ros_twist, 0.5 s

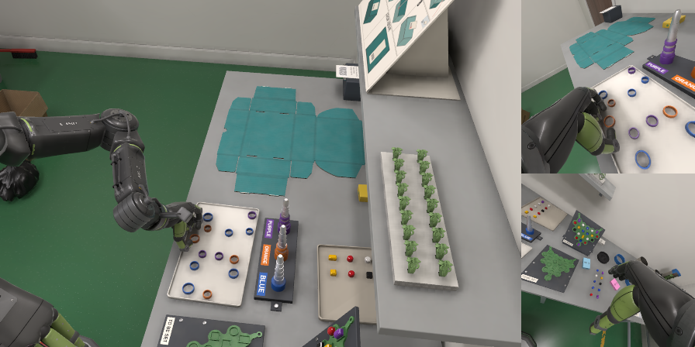R 445 -102 334, 0 0 -100, 100 0 0, 96, tips 15 -12 123, 21 106 124, 4 106 125, -13 107 122, -28 104 102. L 431 348 11, 31 0 -95, 1 -100 0, 22, tips 16 -21 107, 17 -73 107, 7 -43 74, -9 -41 66, -22 -39 59. Base. Camera 787 -288 913, -21 69 -69, 95 30 1

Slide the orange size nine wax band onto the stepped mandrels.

right_twist: {linear: {x: 0.000, y: 0.000, z: 0.000}, angular: {x: 0.00, y: 0.00, z: 0.00}}
right_gripper: {position: 0.096}
right_thumb: {thumb_x: 0.000, thumb_y: 0.000, thumb_z: 0.000}
right_index: {index_x: 0.000, index_y: 0.000, index_z: 0.000}
right_middle: {middle_x: 0.000, middle_y: 0.000, middle_z: 0.000}
right_ring: {ring_x: 0.000, ring_y: 0.000, ring_z: 0.000}
right_little: {little_x: 0.000, little_y: 0.000, little_z: 0.000}
left_twist: {linear: {x: 0.000, y: -0.001, z: -0.018}, angular: {x: 0.00, y: 0.00, z: 0.00}}
left_gripper: {position: 0.012}
left_thumb: {thumb_x: 0.002, thumb_y: -0.011, thumb_z: -0.001}
left_index: {index_x: 0.002, index_y: 0.021, index_z: 0.002}
left_middle: {middle_x: 0.000, middle_y: 0.000, middle_z: 0.000}
left_ring: {ring_x: 0.000, ring_y: 0.000, ring_z: 0.000}
left_little: {little_x: 0.000, little_y: 0.000, little_z: 0.000}
cmd_vel: {linear: {x: 0.000, y: 0.000}, angular: {z: 0.000}}
